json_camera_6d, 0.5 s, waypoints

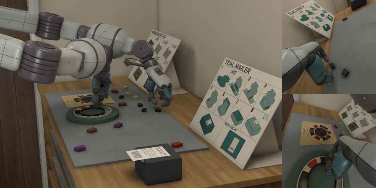R -184 40 2008, -17 97 18, 28 -12 95, 7, tips 24 38 133, 27 74 135, 9 55 81. L 80 50 1997, 2 96 27, -71 -18 68, 14, tips 24 -34 134, 26 -82 135, 9 -54 93. Base. Camera 1506, -2 -96 -27
{"right": {"position": [-0.184, 0.040, 2.008], "rotation": [-0.944, -0.213, 0.252, 0.282, -0.124, 0.951], "gripper": 0.007, "thumb": [0.024, 0.038, 0.133], "index": [0.027, 0.074, 0.135], "middle": [0.009, 0.055, 0.081]}, "left": {"position": [0.080, 0.050, 1.997], "rotation": [-0.708, 0.204, -0.676, -0.706, -0.182, 0.684], "gripper": 0.014, "thumb": [0.024, -0.034, 0.134], "index": [0.026, -0.082, 0.135], "middle": [0.009, -0.054, 0.093]}, "base": [0.000, 0.000, 0.000]}

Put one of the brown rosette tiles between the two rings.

{"right": {"position": [-0.184, 0.047, 2.012], "rotation": [-0.948, -0.210, 0.238, 0.271, -0.145, 0.952], "gripper": 0.000, "thumb": [0.025, 0.041, 0.132], "index": [0.028, 0.071, 0.134], "middle": [0.009, 0.055, 0.081]}, "left": {"position": [0.077, 0.060, 1.994], "rotation": [-0.683, 0.214, -0.699, -0.730, -0.168, 0.662], "gripper": 0.014, "thumb": [0.024, -0.034, 0.134], "index": [0.026, -0.082, 0.135], "middle": [0.009, -0.054, 0.092]}, "base": [0.000, 0.000, 0.000]}
